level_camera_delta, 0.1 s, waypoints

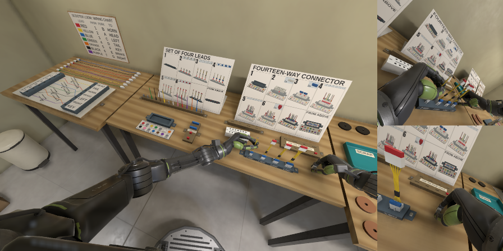R 539 609 288, -21 95 22, 43 -12 90, 0, tips 16 38 124, 16 56 126, 7 45 65, -10 42 57, -21 41 52. L 284 544 365, 96 4 -27, -27 9 -96, 0, tips 15 -41 124, 23 -52 125, 6 -51 123, -10 -43 56, -22 -42 51. Base. Head 6 49. Camera 1428, 0 75 66, 100 0 0

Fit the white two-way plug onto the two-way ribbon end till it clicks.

R499501501506500498500t501509497i501492497m500500500r500500501l500500501 L500500500499500500501t500494498i500502500m500502500r500501500l500500500 B500500500
